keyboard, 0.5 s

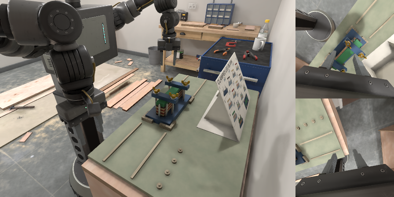R -167 344 354, 0 100 0, -63 0 -78, 50. L 101 336 867, 0 100 0, 100 0 -8, 54. Base. Camera 600, -1 54 84, 100 2 0

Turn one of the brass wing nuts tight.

L> d12 f68 w10 q32
